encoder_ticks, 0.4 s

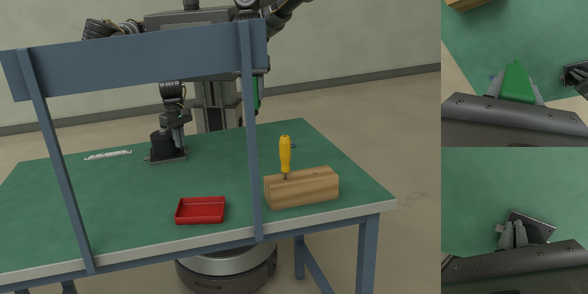R joints 100 -9 -113 106 -63 3 -40, 393 35 64, 0 0 -100, 90 -45 0, 8. L joints 134 48 -122 134 -72 22 -9, 396 317 241, 0 0 -100, 0 -100 0, 42. Torso joints 765. Base. Camera 1483 615 575, -85 -33 -41, -32 94 -10
3187,1945,758,3249,1328,2082,1589,8,3570,2592,658,3571,1230,2295,1949,42,765,0,0,2048

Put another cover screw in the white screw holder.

3277,2011,823,3337,1299,2151,1567,0,3571,2590,659,3570,1230,2298,1951,30,765,0,0,2048
